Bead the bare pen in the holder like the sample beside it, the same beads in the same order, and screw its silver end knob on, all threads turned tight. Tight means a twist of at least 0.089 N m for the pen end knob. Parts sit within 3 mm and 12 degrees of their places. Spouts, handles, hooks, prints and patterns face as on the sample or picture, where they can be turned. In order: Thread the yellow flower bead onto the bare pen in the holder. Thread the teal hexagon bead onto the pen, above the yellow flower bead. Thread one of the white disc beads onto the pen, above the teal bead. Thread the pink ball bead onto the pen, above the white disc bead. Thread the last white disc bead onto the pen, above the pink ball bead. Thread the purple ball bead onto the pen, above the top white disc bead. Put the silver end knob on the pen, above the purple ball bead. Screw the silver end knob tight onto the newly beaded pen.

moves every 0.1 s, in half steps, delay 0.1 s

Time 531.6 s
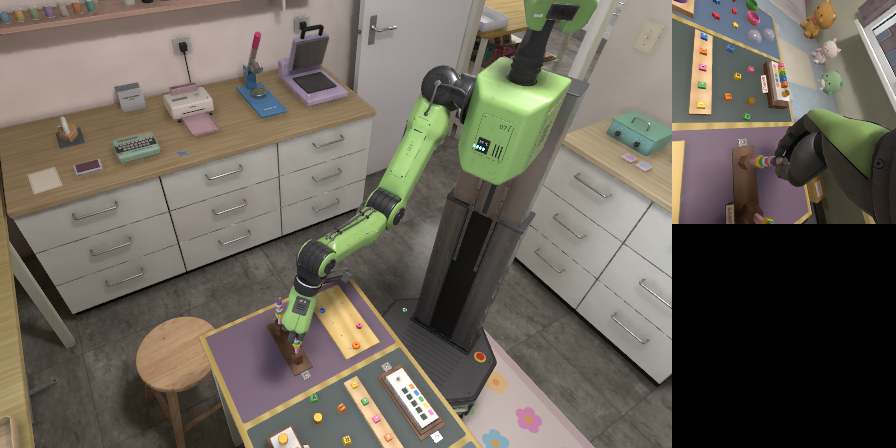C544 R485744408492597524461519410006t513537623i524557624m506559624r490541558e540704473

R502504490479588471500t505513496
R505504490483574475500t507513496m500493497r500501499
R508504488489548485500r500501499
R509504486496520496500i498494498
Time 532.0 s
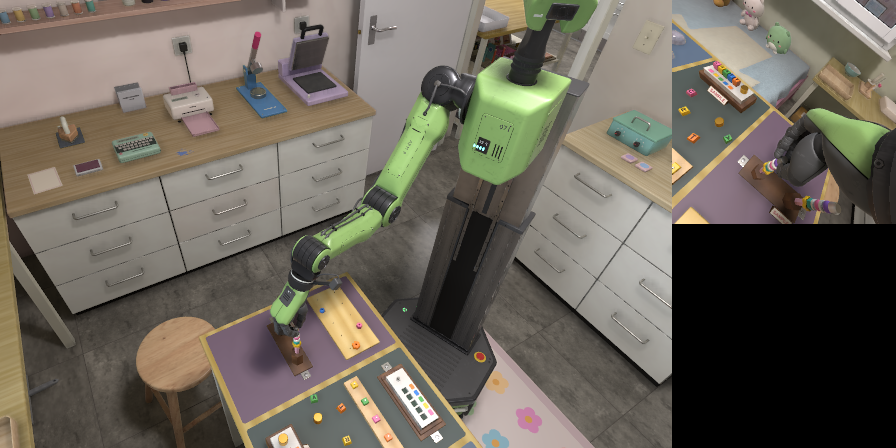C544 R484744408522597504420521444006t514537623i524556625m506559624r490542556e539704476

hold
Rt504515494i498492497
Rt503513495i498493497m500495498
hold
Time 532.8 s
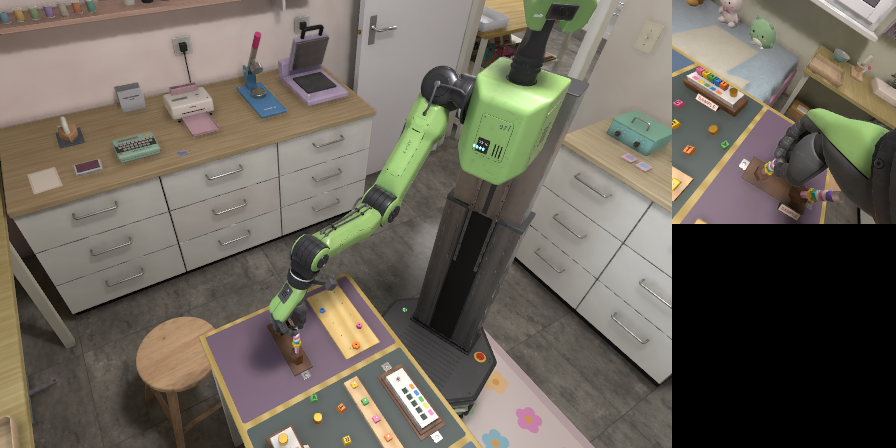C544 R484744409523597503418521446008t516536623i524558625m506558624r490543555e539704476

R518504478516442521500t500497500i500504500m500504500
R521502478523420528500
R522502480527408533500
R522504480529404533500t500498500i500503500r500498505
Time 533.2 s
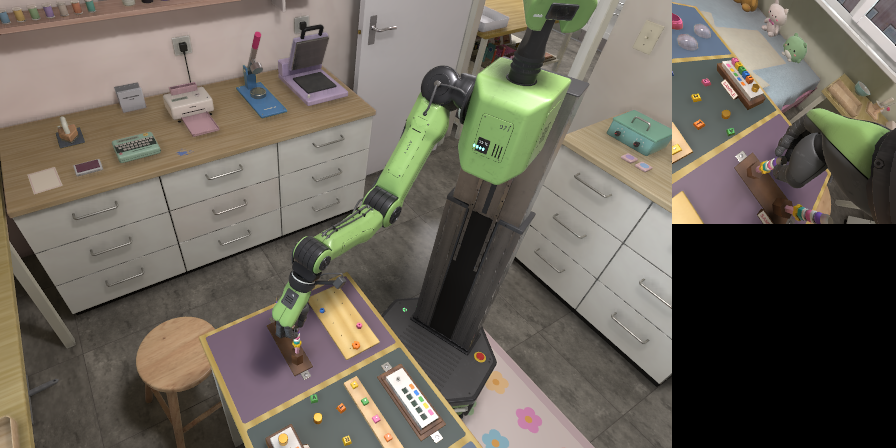C544 R485744408500598521450518415014t516533623i524562625m506562624r490543555e540704473

R522506483528408528500t500500501i499500500m500502501r500497511
R521506484524422524500t500504499i499497499m500500501r500498509
R519506485519442518500t500499500i499499500m500502501r500500506
R516504488511470509500t499499500m500499500r500500502
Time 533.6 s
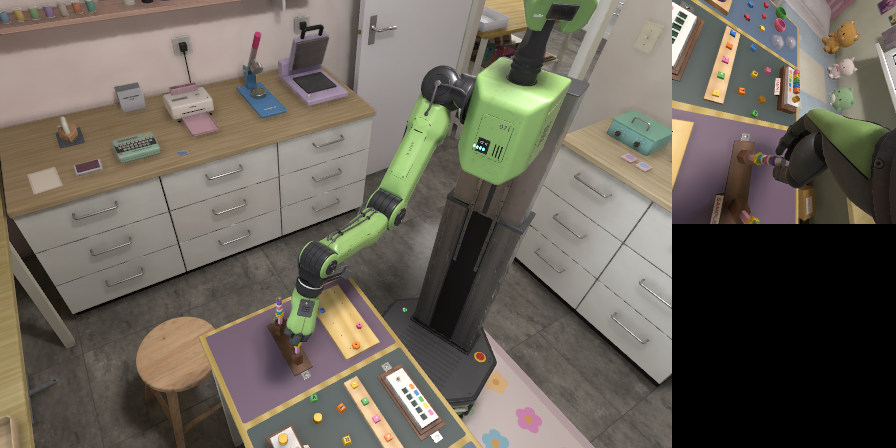C544 R485744408464589528504531405014t516534624i524561625m506563625r490540565e542703471

R513504488t499497501m500501500
Rt500505499i500498499m500497499r500500499
Rt500500501i501500500m500499500r499500500
Rt501505499i500498500m500498500r500500499
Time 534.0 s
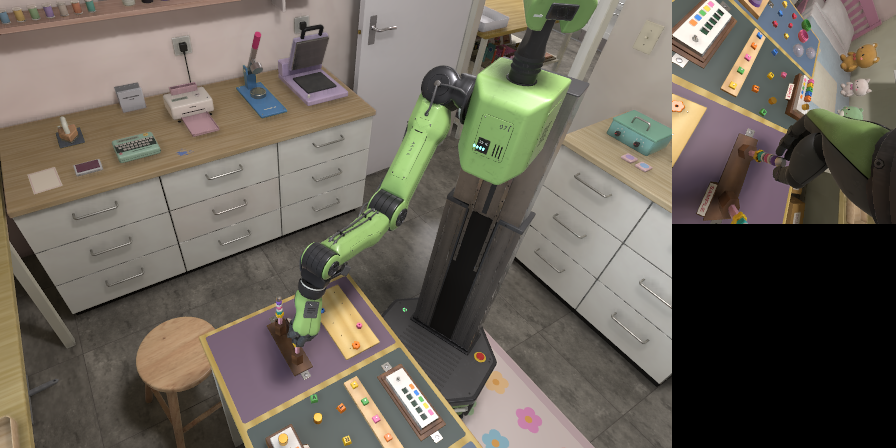C544 R485744408460588527511534407014t515533624i523561625m506562625r490540566e543703471

R512504486500502500500t502514495i499493498m500494498r500500498
R512504486499506499500t502518494i498491497m500492497r500500497
R511502485492528494500t501512496i499492498m500495498r500500497
R506502486485552486500t501513495i499491497m500495498r500500497
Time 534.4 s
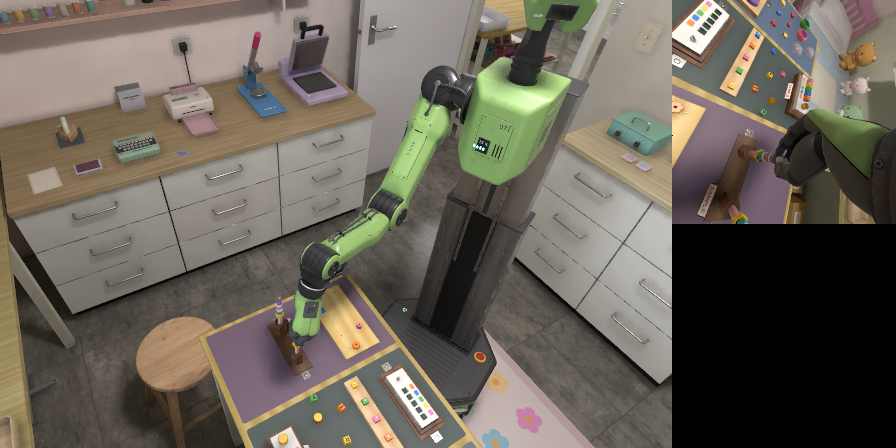C544 R485744408463589528507532406008t515537623i523560625m506559624r490540563e542703471

R505502488478576479500t502516494i499490497m500493497r500500497
R502502487473590473500t503518493m499492497
R502504490473596470500t504519493i498490497m499491497r500501497
R502504490475596469500m499491496
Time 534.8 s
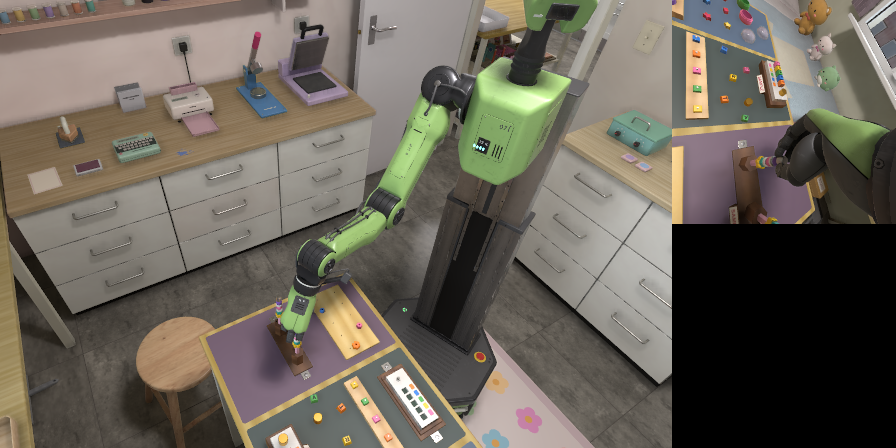C544 R485744408495597523457519412006t512538623i524557624m506559624r490540560e540704474

R503504489480584472500t507518493m500490496r500501497
R505504490486566478500t509521491i497489495m500488494r500501498
R508504488492540488500t509520492m500490495r500501498
Rt507519493i497490496m500492497r500501499
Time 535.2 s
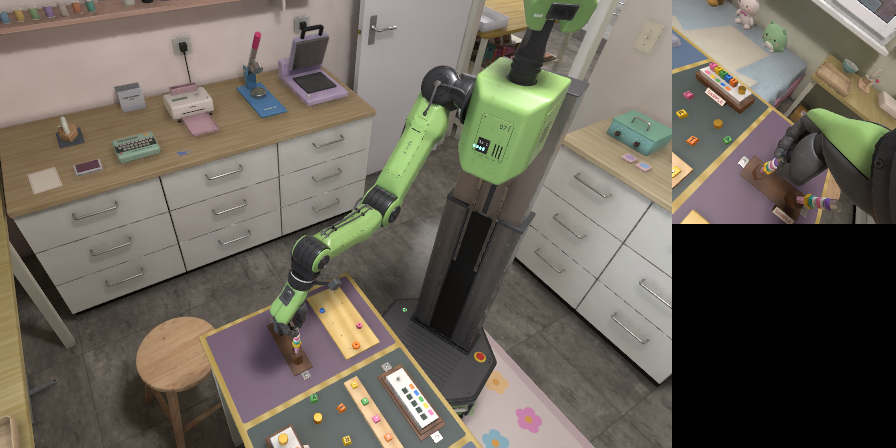C544 R484744409523597504419521445004t513538623i524557625m506557623r490542557e539704476

Rt508522491i497488495m500491497r500501499
Rt508525489i497487495m500490496
Rt507520491i497489495m500492496
Rt502507498i499496499m500497499
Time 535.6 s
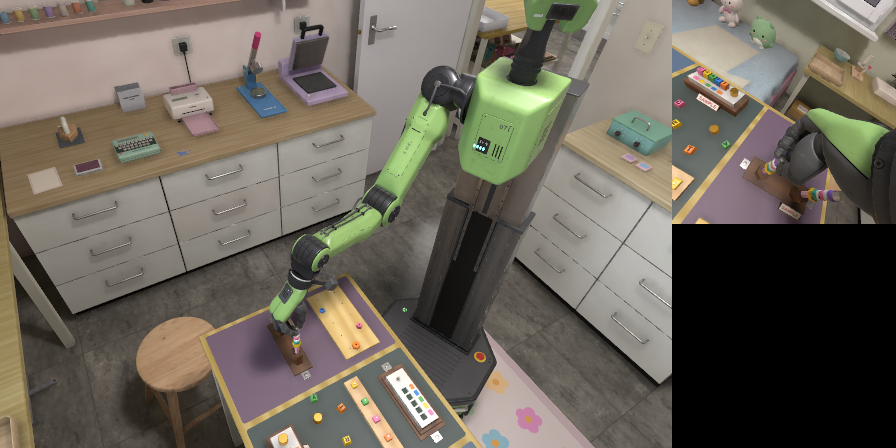C544 R484744409523597502418521447003t513539623i525557625m506557623r490543556e539704476

R511504482503496503500t500499500i499501500m500501500
R514502482507474510500t500498500i500502500m500502500
R518504481515448519500t500497500i500504500m500503500
R521504478521426527500t500497500i500504500m500504500
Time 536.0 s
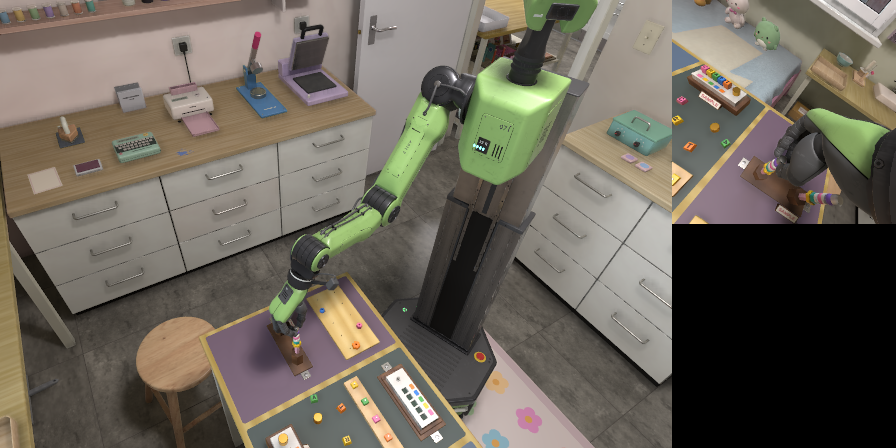C544 R484744408517598508425519436009t512536623i525560625m506559624r490543556e539704475

R522502480525412531500t500497500
R524504481528406534500t501497500r500499502
R522504483528406531500t503498501i499500500m501500502r500497510
R521506484528418526500t503503500i499497500m501501501
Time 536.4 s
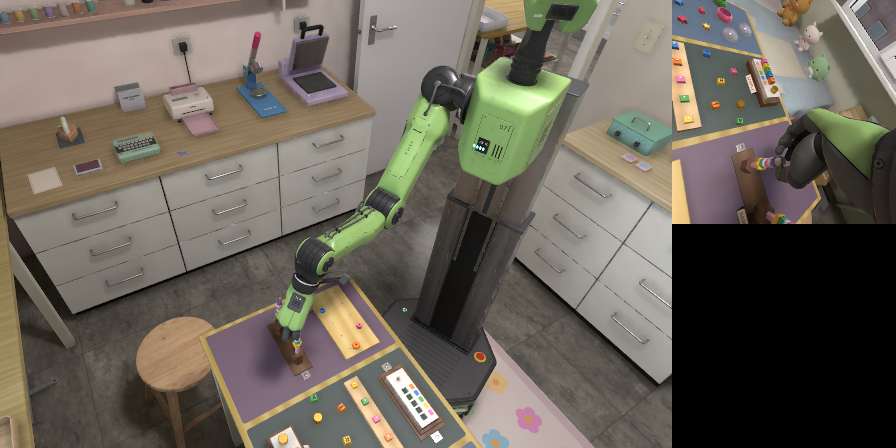C544 R485744408482595527476522406015t513532623i525563625m506563624r490542557e542704472

R519506485523434520500t502499501i499499500m500500501
R516504485514462512500r500500503
Rm500499500
hold
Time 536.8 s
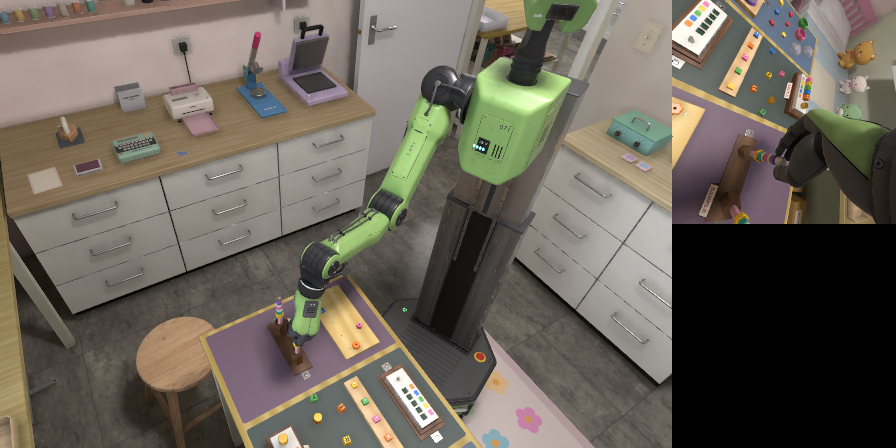C544 R485744408460588527511534406016t515532624i524562625m506563625r490540566e543703471

hold
Rt500505500i500495500m500496500
R512504486500506500500
R511504488492528494500i500495500m500496500
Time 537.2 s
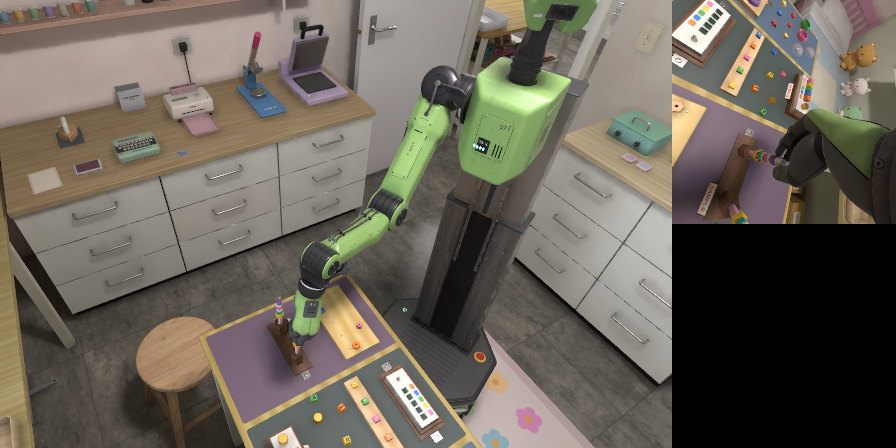C544 R485744408461588527509533406012t515533625i524560626m506560625r490540566e543703471

R508504488485552486500t500502499i500498499m500501500
R506504486478574479500t502512496i499494498m500496498r500500498
R505504488473590473500t504523491i498489495m499491495r500500497
R503504489473598470500t505529487i497485494m499487494
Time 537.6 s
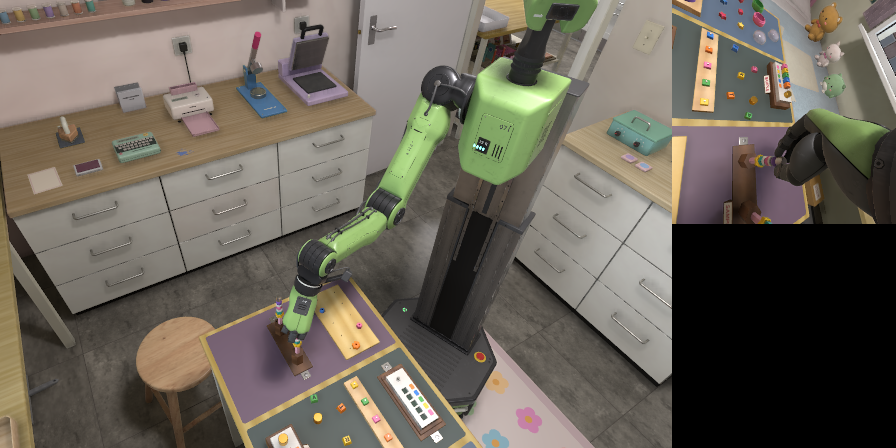C544 R485744408490596525464520409007t514537624i524559625m506558624r490540565e541704473

R505504490475596469500t504523490i497486494m499490495r500500497
R506504489480584472500t505517494i497489496m500493497r500500497
R506504489486566478500
R506502486492538488500t508515495r500500497
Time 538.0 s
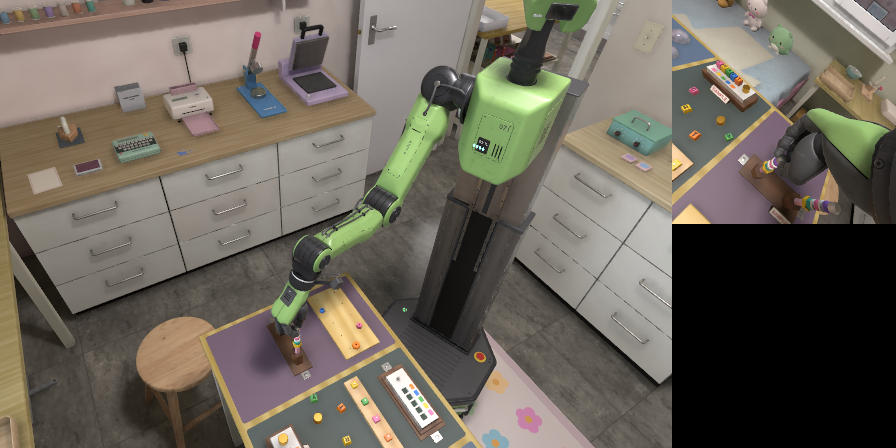C544 R485744409521598505421520442003t511539623i525558625m506556623r490540561e539704476

R511502485497514497500t508517493i497488495
Rt509520492i496486495m500492497r500501497
Rt509523490i496485494m500491496
Rt508521491r500501498
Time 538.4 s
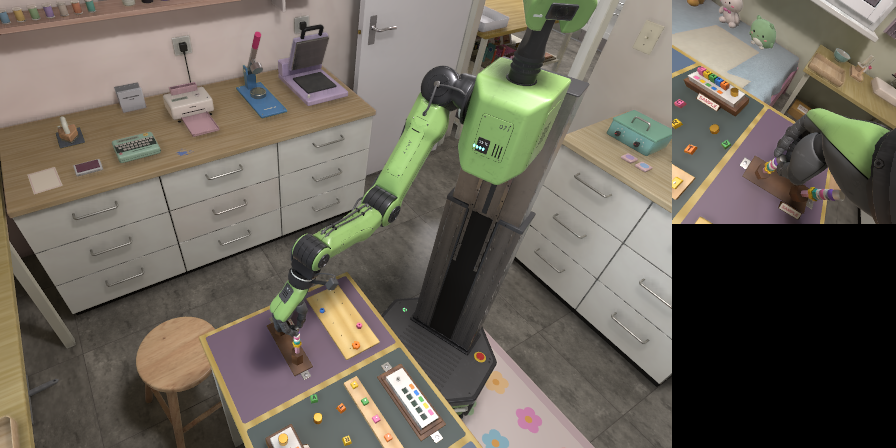C544 R485744409523597502418521447003t512539623i525558626m506556623r490541558e539704476

R511504482t504510496i498493497m500496498r500499500
Rt500499500i500500499m500501500r500499501
Rt500498500i500502500m500502500
Rt500498500i500503500m500504500r500500501
Rt500497500i500504500m500504500
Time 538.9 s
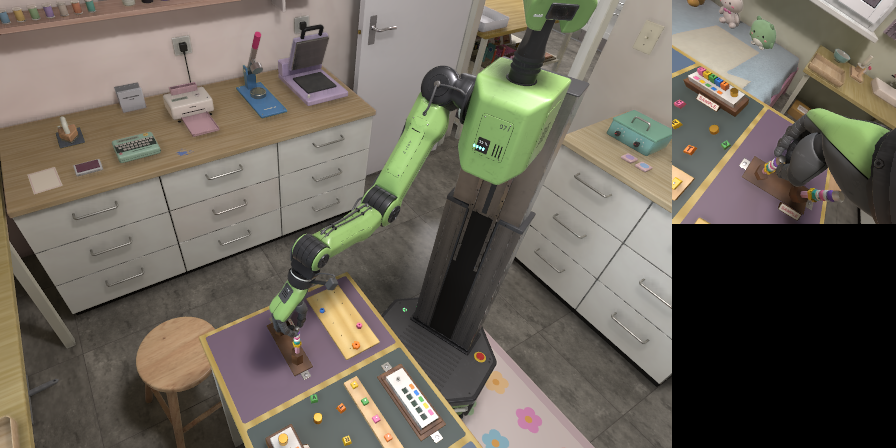C544 R484744409523597502418521447008t512536623i525560626m506558623r490540558e539704476

Rt502490500i500510499m500512501r500500503
Rt503478501i499517500m500520502r500500505
R514504485t503478501i499518500m500519502r500500505
Rt502485501r500500504
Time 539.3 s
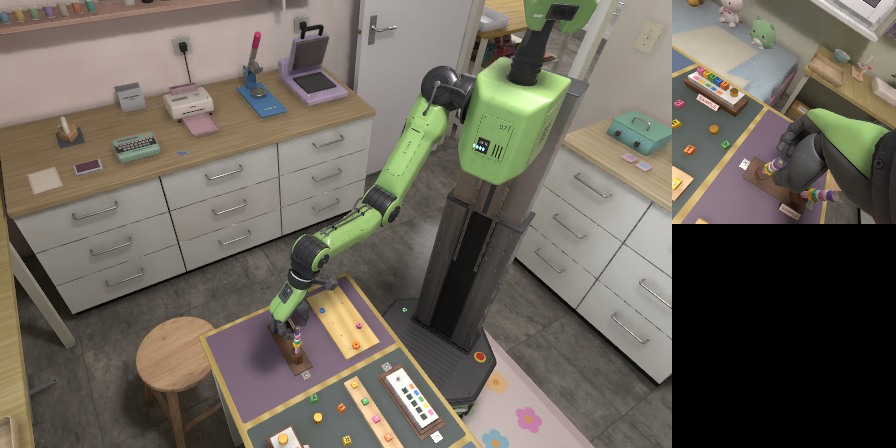C544 R484744409523597502418521447044t514518624i524576625m506576625r490540563e539704476

Rm500505500r500500503
hold
hold
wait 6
R512496484
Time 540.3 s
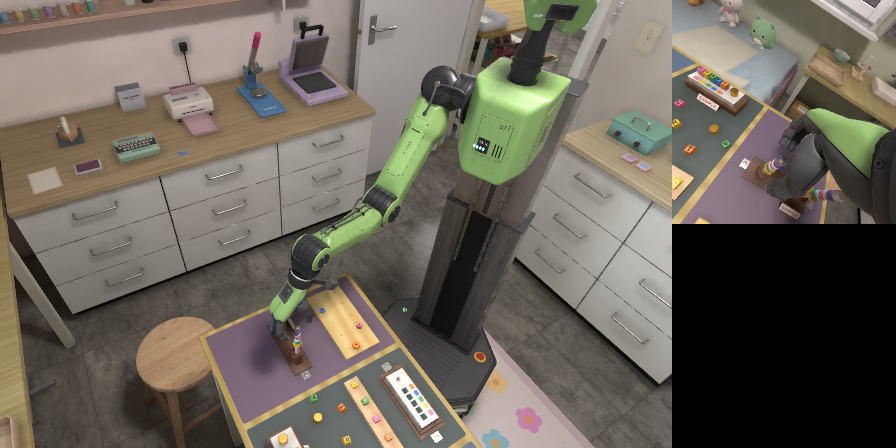C544 R485744409523597502418521447055t515511625i524581625m506581625r490540566e539704476

R514488485
R515474489501502501500
R517460498503504500500
R522450512503508500500
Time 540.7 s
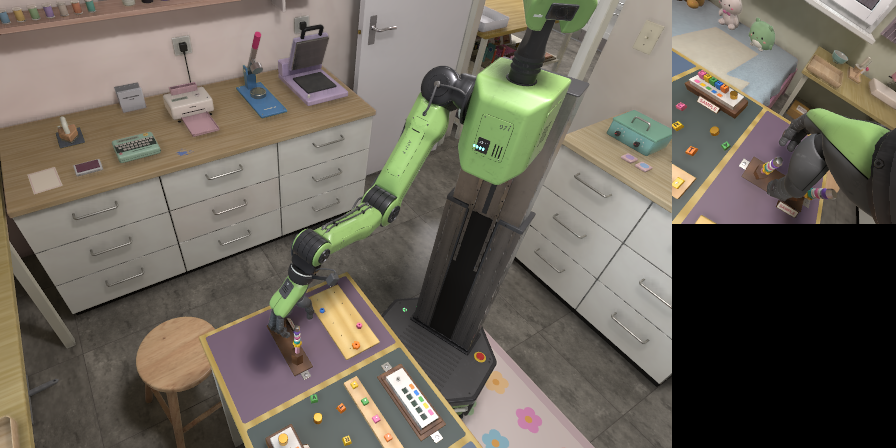C544 R485738410523597502417521448055t515511625i524581625m506581625r490540566e538704476

R527448527501510501500
R531458531501512501500
R528470528501512501500
R526482517503510500500
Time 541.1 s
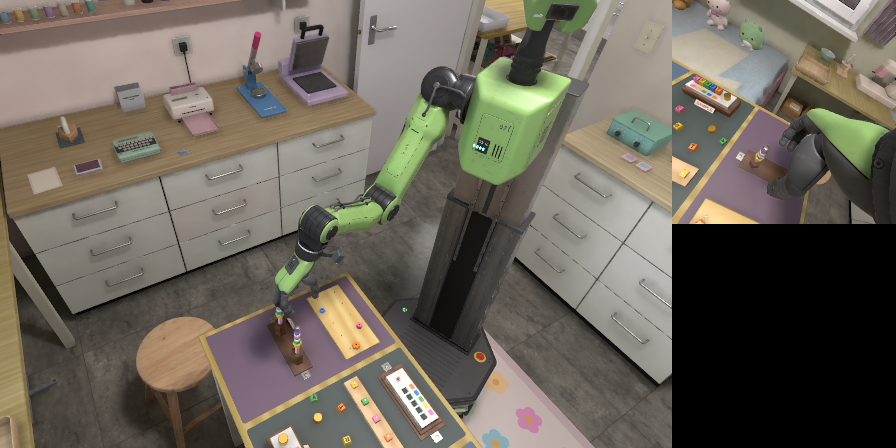C544 R488727420523597500413520454055t515511625i524581625m506581625r490540566e539708482

R524490508503508500500
R519496497
R518502490
hold
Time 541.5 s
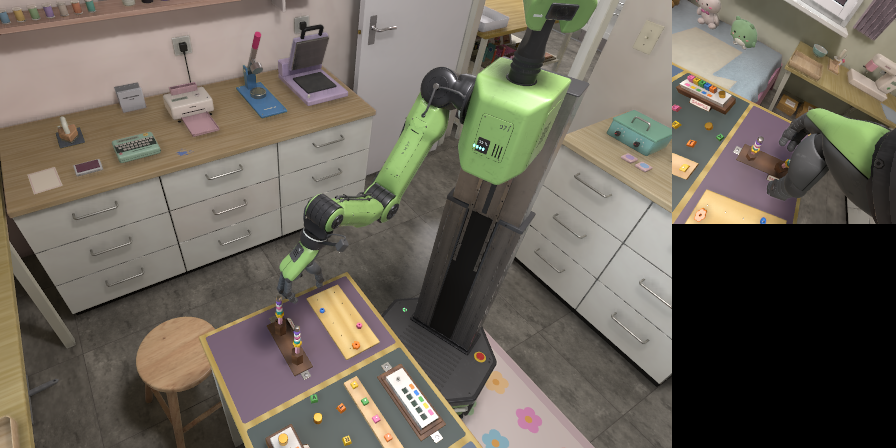C544 R490725424523597499412521457055t515511625i524581625m506581625r490540566e540709485

R514504482500502500500
hold
hold
hold
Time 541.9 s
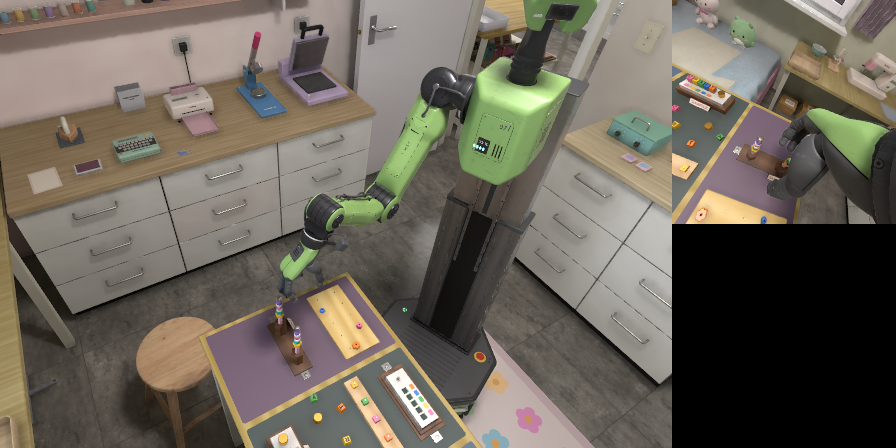C544 R490726424523597499412521458055t515511625i524581625m506581625r490540566e540709485

hold
hold
hold
hold
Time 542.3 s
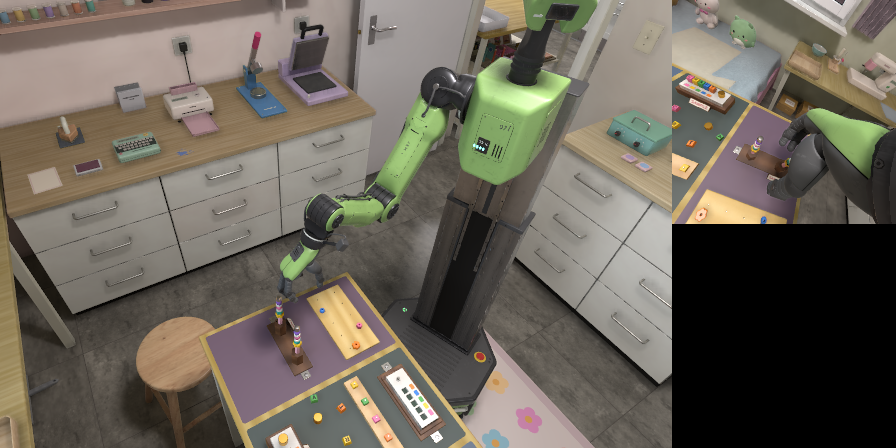C544 R490726424523597499412521458055t515511625i524581625m506581625r490540566e540709485

hold
hold
hold
hold
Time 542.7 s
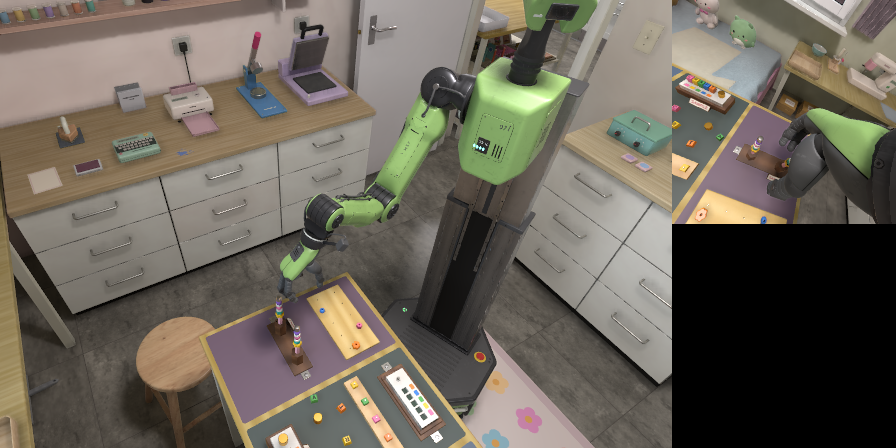C544 R490726424523597499412521458055t515511625i524581625m506581625r490540566e540709485

done
